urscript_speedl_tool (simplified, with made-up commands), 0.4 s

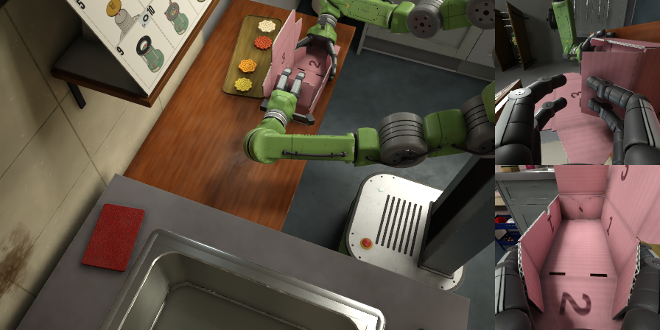R 196 981 955, -34 31 -89, -93 0 36, 126, tips 19 -72 148, 18 70 146, -18 67 146, -18 -66 146. L 125 872 799, 34 15 93, -9 99 -13, 26, tips 18 19 143, 18 -23 147, -18 -23 146, -18 23 146. Base. Camera 1831, 0 85 53, 100 0 0

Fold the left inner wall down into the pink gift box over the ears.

right: speedl(in_tool([0.000, 0.000, 0.000, 0.00, 0.00, 0.00]), a=5)
right: rq_move(30)
right: set_thumb([0.000, 0.000, 0.000])
right: set_index([0.000, 0.000, 0.000])
right: set_middle([0.000, 0.000, 0.000])
right: set_ring([0.000, 0.000, 0.000])
left: speedl(in_tool([0.008, 0.024, -0.050, 0.34, 0.06, -0.06]), a=5)
left: rq_move(193)
left: set_thumb([0.000, 0.007, 0.013])
left: set_index([0.000, 0.000, 0.000])
left: set_middle([0.000, 0.000, 0.000])
left: set_ring([0.000, -0.003, 0.002])
set_base([0.000, 0.000, 0.000])
